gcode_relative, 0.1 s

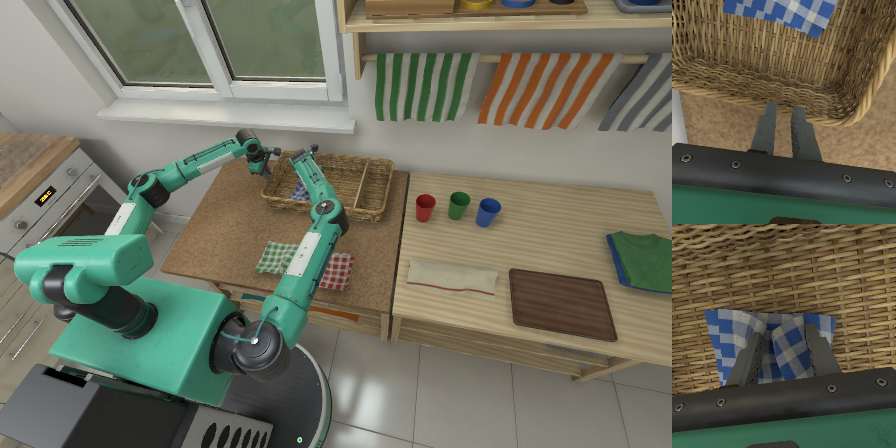R 852 -85 48, 37 1 -93, 0 -100 -1, 44. L 773 87 137, 16 0 -99, -99 0 -16, 16. Base. Camera -34 -526 1038, 55 23 -80, 25 -96 -11

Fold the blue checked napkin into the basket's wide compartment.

T1 G91 G1 X0.3 Y0.0 Z-5.2
